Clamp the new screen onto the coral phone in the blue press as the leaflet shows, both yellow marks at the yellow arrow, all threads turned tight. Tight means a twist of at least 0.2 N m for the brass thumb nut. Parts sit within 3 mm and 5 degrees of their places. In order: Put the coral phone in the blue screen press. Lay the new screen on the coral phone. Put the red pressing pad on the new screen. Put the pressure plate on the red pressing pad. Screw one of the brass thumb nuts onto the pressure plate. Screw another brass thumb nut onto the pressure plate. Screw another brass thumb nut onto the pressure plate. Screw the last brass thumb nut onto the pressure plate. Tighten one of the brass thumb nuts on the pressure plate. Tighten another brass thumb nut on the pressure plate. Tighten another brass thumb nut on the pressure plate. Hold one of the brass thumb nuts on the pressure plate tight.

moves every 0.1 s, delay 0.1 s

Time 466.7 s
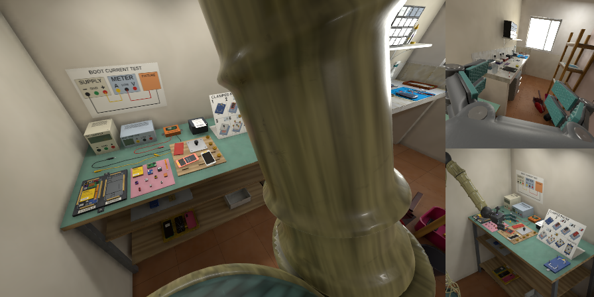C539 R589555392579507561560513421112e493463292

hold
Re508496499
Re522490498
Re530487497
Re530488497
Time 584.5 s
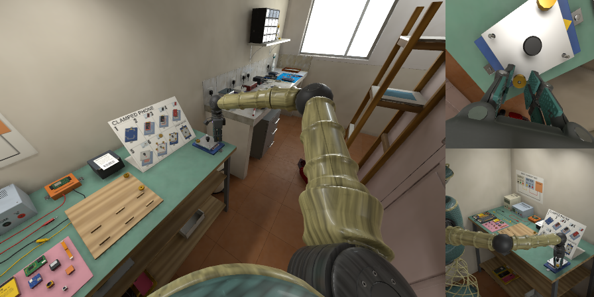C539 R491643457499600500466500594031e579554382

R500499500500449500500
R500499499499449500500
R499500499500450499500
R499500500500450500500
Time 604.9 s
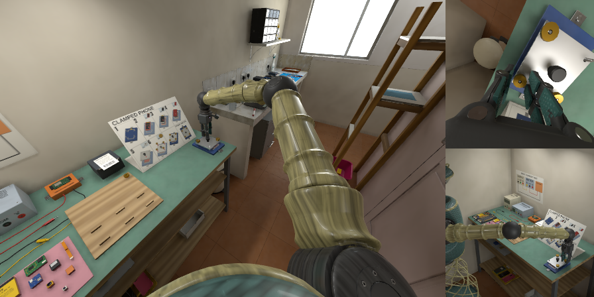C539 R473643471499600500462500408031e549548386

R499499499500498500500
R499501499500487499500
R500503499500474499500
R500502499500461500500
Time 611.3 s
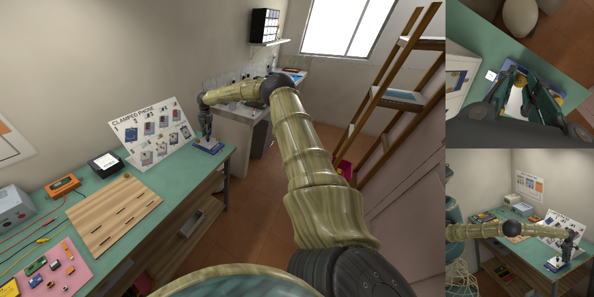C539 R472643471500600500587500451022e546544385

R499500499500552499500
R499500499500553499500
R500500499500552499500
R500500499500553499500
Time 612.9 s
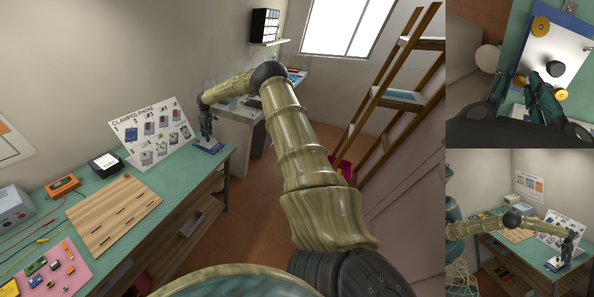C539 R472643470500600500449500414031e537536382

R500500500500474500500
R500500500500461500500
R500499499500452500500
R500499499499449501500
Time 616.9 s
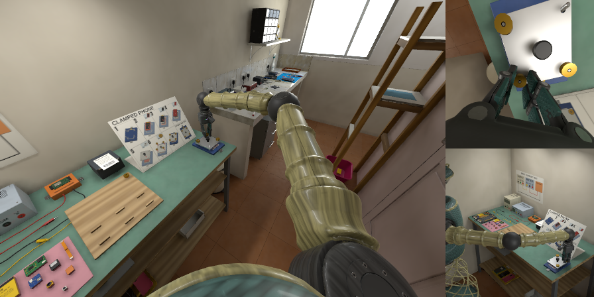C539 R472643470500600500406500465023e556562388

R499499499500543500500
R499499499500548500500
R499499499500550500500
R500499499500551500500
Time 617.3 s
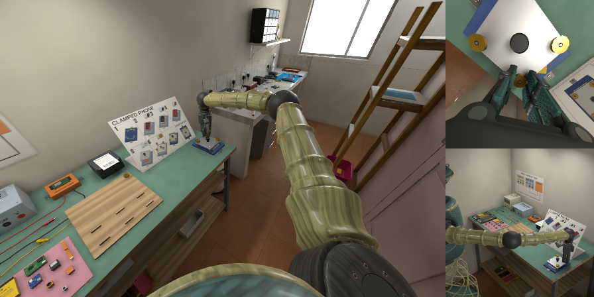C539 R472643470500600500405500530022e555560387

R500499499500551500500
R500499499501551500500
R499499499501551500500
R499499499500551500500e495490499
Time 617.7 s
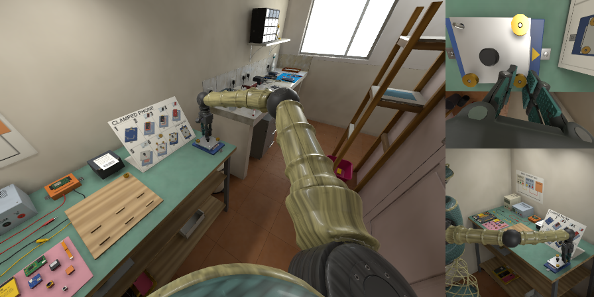C539 R472643470500600500463500593022e554557387

R499499499500550500500
R499499499500551500500
R499499499500551499500
R499499499500550499500
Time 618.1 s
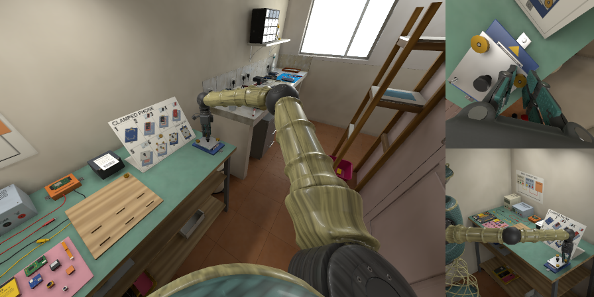C539 R472643470500600500530500596022e552554387

R499499499500550500500
R499500499501550500500
R499500499501551500500
R499500500500551500500
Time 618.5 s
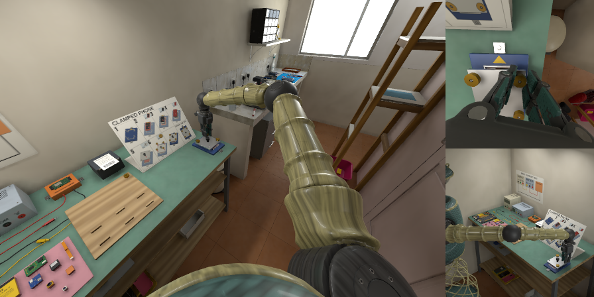C539 R472644470500600500592500539022e550550386

R499500500500551499500
R499500500500551499500
R499500500500550499500
R500500500501551499500e491488497
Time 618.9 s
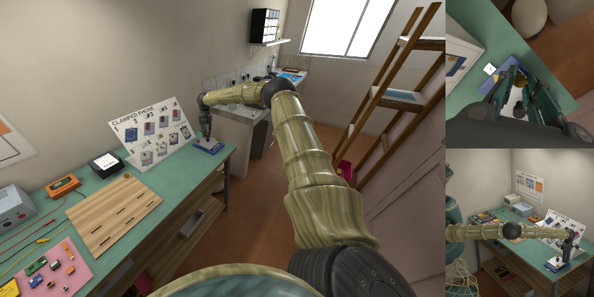C539 R472644471500600499596500472022e548547386

R500500499501551499500
R500500499500552499500
R500500500500553499500
R500500499500553499500
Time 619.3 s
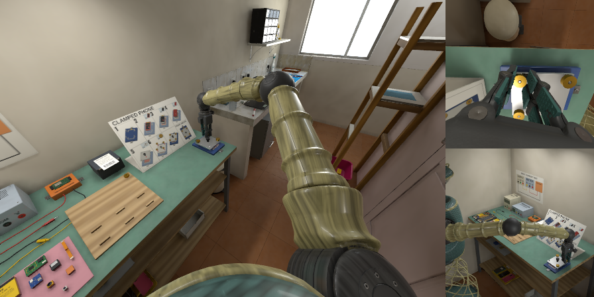C539 R472643470500600500547500412022e544542384

R500500499500553499500
R500500499500553499500
R500500499500549499500e486489496
R500500499500541499500
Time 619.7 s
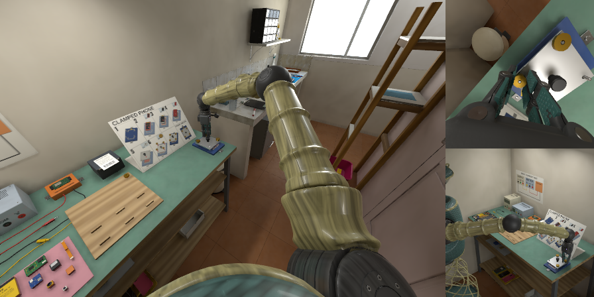C539 R472643471499600500468500405022e539538383

R500500499500528499500
R500500499500513500500
hold
hold
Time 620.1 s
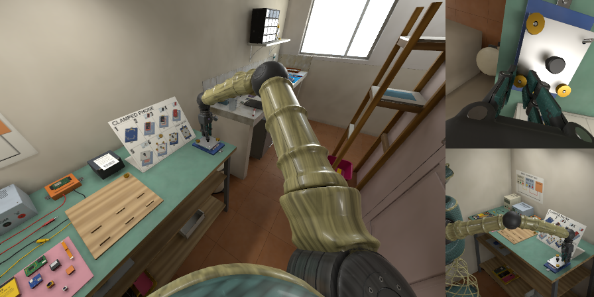C539 R472643471499600500438500421022e537536382

R500500499500500500510
hold
hold
hold
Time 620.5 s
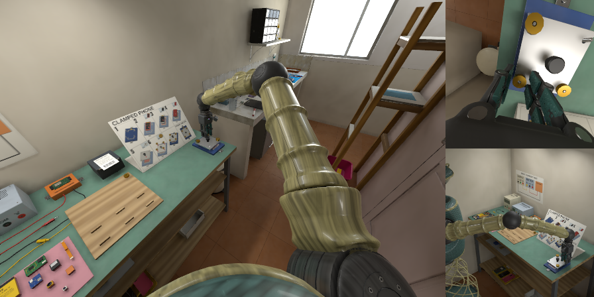C539 R472644470499600500438500422033e537536382

R500495500
R500487500
R498478495500498500500
R494471487500495499500
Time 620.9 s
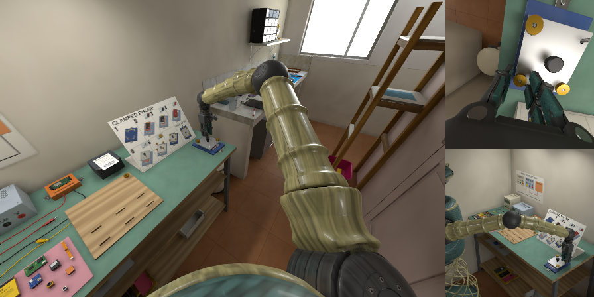C539 R472640470499600500438500421033e539533381

R489469476500490499505
R484473464500482500500
R481479456500475500500
R479484453499471500500
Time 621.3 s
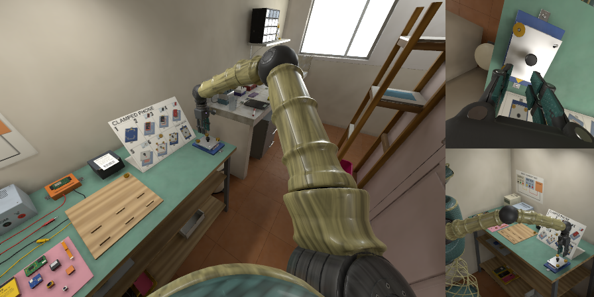C539 R467628458500600501456500410038e543521376

R477488452499469500500
R475492452499468500500
R474495452499468500500
R473498454499469500500
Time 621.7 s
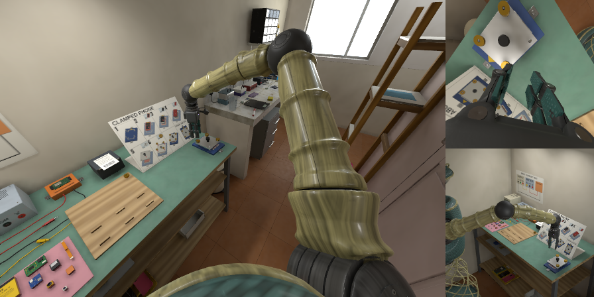C539 R455623434500600501509501400038e545515373

R471500454499468500500
R470501454499468500500
R470503454499468500500
R469504455499468500500
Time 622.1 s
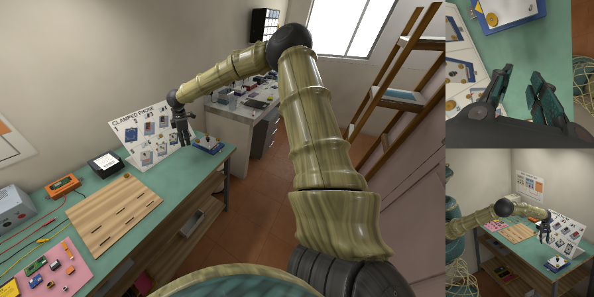C539 R444624416500600500550500413038e541513372

R469504456499469500500
R469505456499468500500
R469506456500468501500
R468507457500469501500
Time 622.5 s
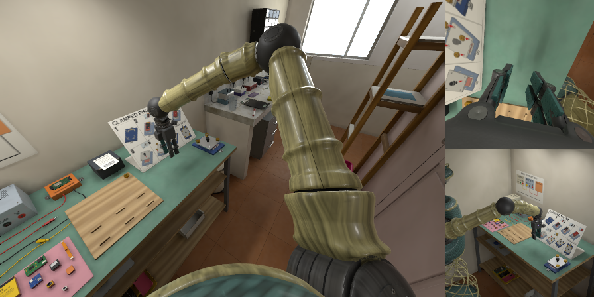C539 R430626397501600500585499448038e533514372

R468507457499469500500
R467507458499468500500
R465507459499468500500
R464507461499469500500
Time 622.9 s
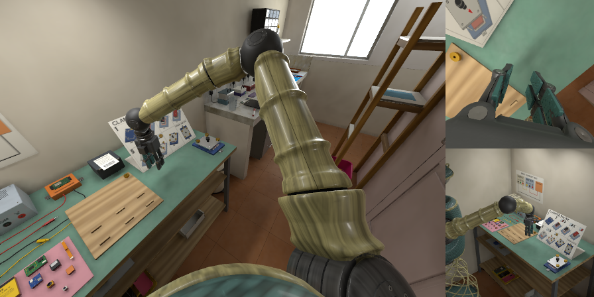C539 R416629378501600500600499495038e520518372

R461507465500469501500
R458508469500469501500
R458507478499471500500
R460506493499473500500
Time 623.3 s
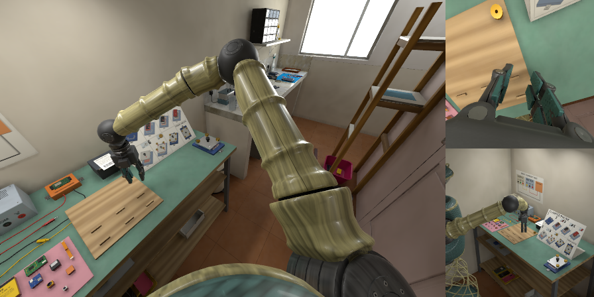C539 R396632362501600500589499546038e504525371

R464504511500474501500
R469503528500474501500
R473504539500474501500
R475509542500477501500
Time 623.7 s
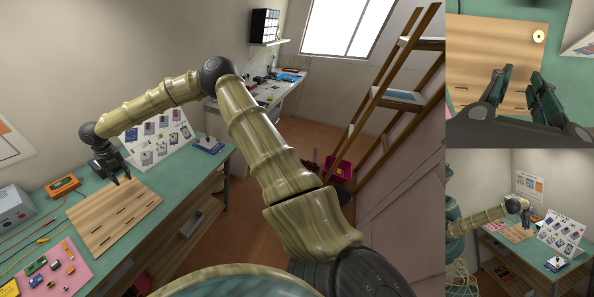C539 R381634372501600500563500578038e494537372

R479514537500482501500
R486521527501489501500
R492523517501495501500
R497520509
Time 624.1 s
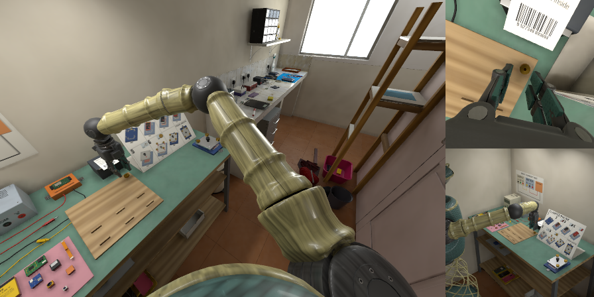C539 R374643385500600499547500588038e488548373

R500513503501500500500
R501506500
hold
hold
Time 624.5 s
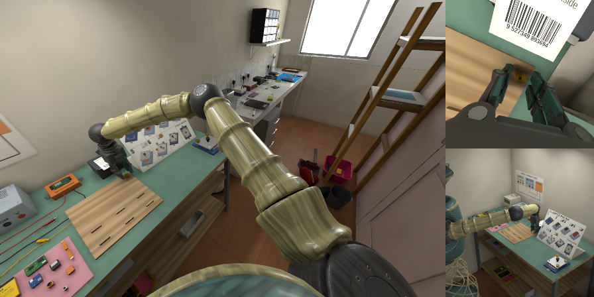C539 R374646385500600500547500588038e487550373

hold
hold
R501500501
hold
hold
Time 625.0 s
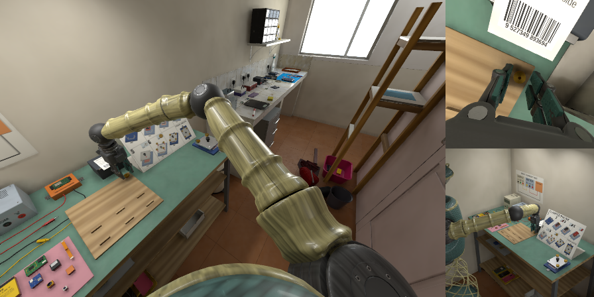C539 R374646386500600500547500588038e487550373

hold
R500504499
R500508499500500501500
R500510500
R500508500
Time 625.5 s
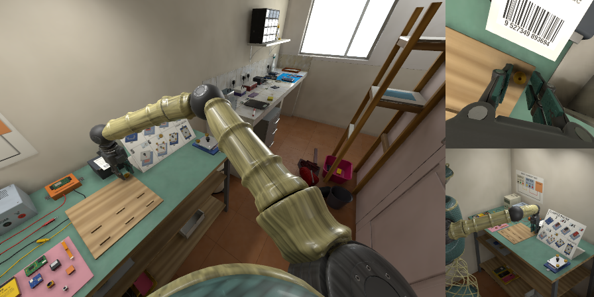C539 R374649385500600500547500588038e487552373

R500504500
hold
R500499500500500500475
hold
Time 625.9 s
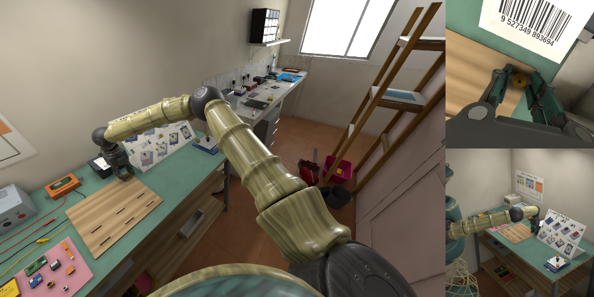C539 R374650386500600500547500588034e487552373

hold
hold
hold
hold
R500491500
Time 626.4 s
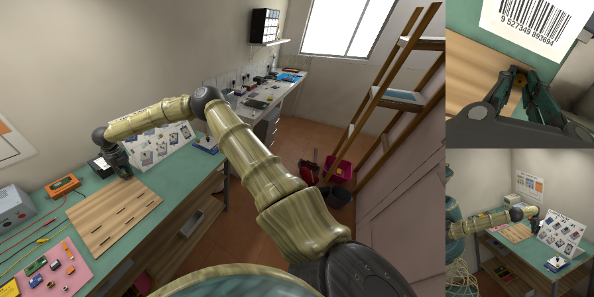C539 R374650386500600500547500588022e487552373

R501480500500499500500
R505468500500495500500
R511463500500488500500
R522467500500480500500
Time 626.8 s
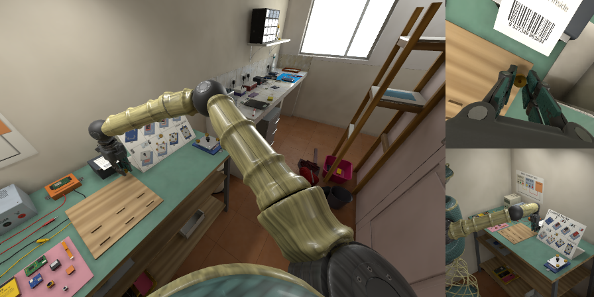C539 R377638386499600500539500592022e492546374

R534476501499472499500
R546487503499466499500
R551496506499462500500
R553499512499460500500
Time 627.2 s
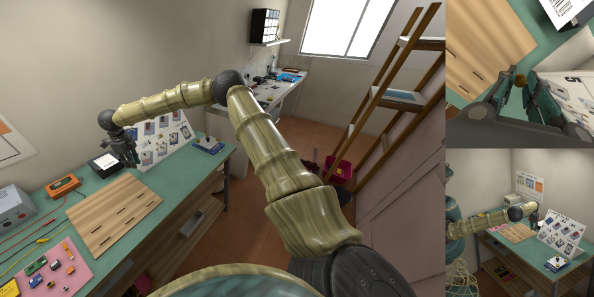C539 R395631387499600500489500599022e512542380

R551499519499461499500
R548500525500460499500
R546500529500460499500
R544499531500461499500
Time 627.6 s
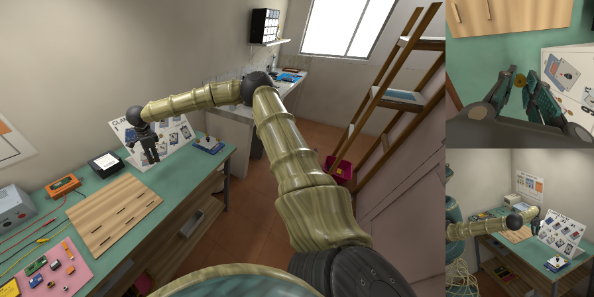C539 R420631399499600500429500570022e533545385

R544499532500460499500
R544499531500460499500
R544499531500460500500
R545499531500460500500
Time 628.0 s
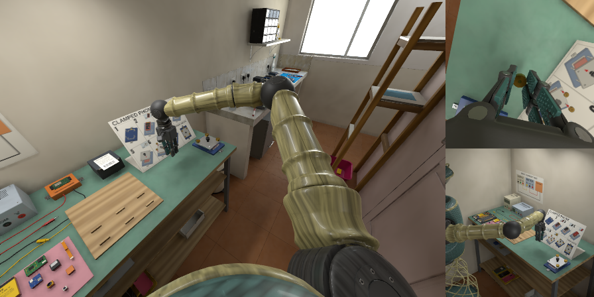C539 R439631414499600500401499516022e552549386

R545499531500460499500
R544499531500460499500
R543499530500460500500
R543500530500462500500
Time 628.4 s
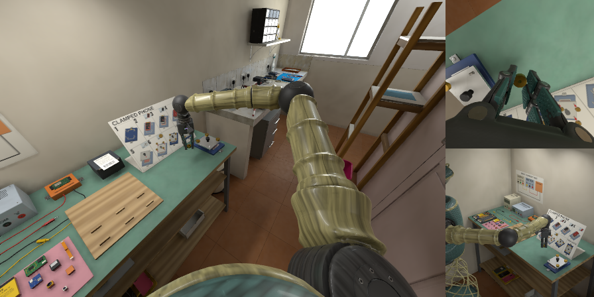C539 R459630427500600499410499456022e568553385

R542501530500465500500
R536503526500473499500e524512496
R529504520501483499500e518510497
R518507512501491499500e510505498
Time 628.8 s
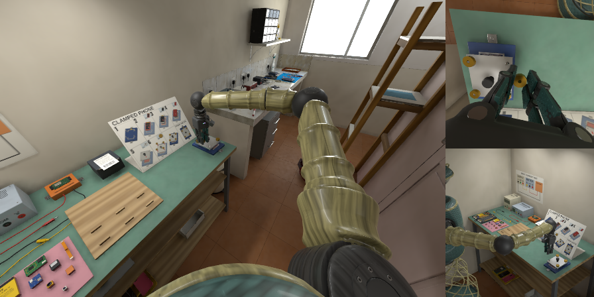C539 R473632437500600499430500429022e579557383

R509507506
R503505502
hold
hold
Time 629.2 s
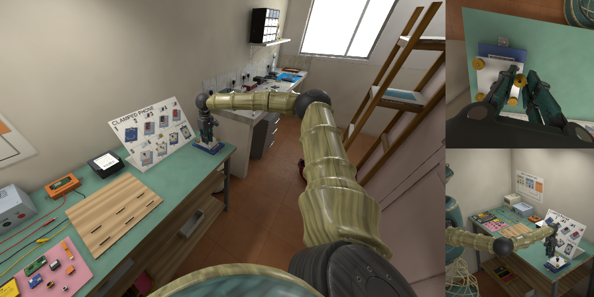C539 R476634439501600500432500427022e580558383

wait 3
R499499499
hold
R499499499
hold
hold
R504505500500500501500
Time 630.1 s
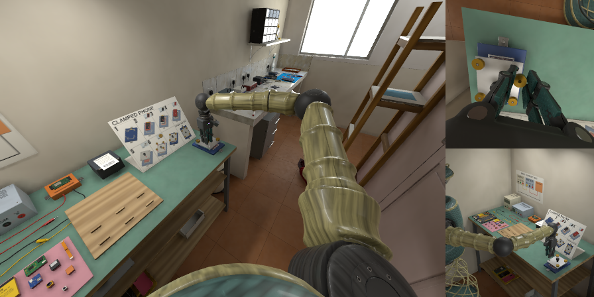C539 R476634439501600500432500427022e580558383

R508510500
R507512500
R503512500
R500510499
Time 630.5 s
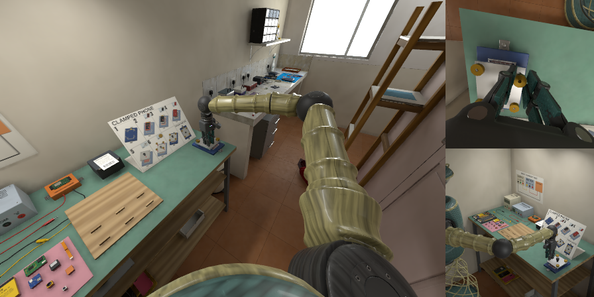C539 R478639439500600500432500427022e582560382

R499507499
hold
R500505499
hold
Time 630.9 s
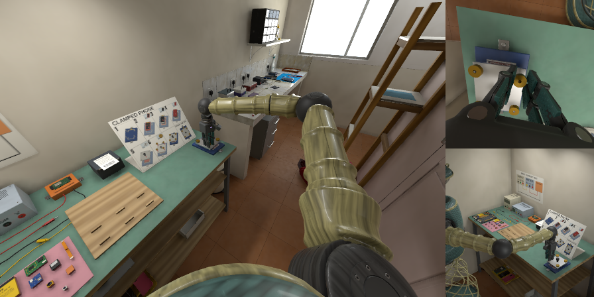C539 R478640439500600500432500427022e582560383

hold
R499504500
R498503500
R497503499
R498503498
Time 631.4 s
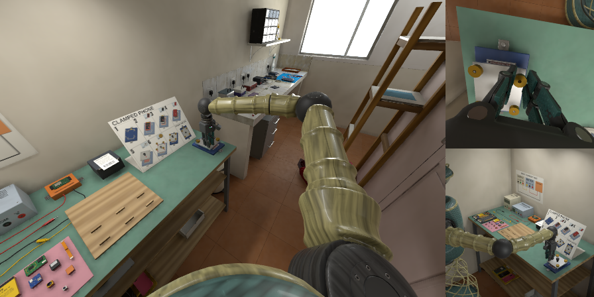C539 R478640439500600500432500427022e581560383

hold
R500503497
R501503497
R502503498
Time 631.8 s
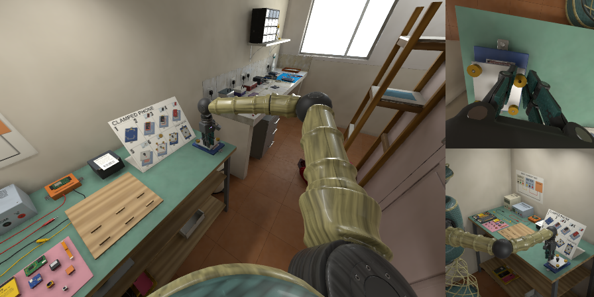C539 R478640439500600500432500427022e582560383

R503503499
R503503501
hold
R501503502
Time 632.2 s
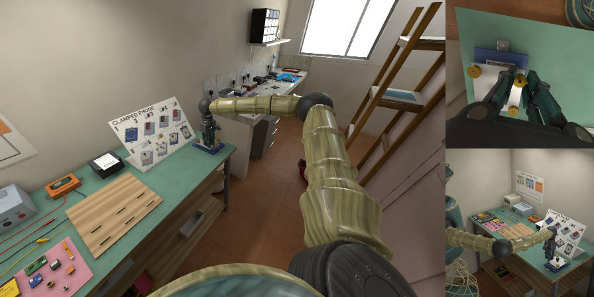C539 R479640439499600500432499427022e583560382

R500503503
hold
R498501501
R497498501
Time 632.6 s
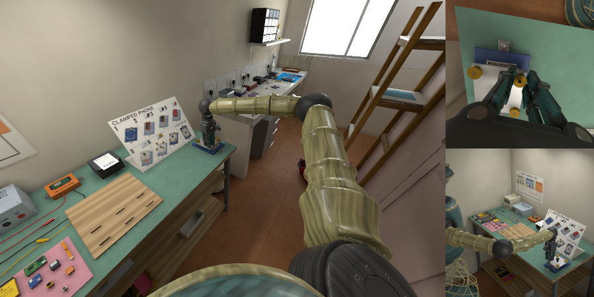C539 R479641439500600499432499427022e582561382

R497498500
R497498499
R498499499
R499500499
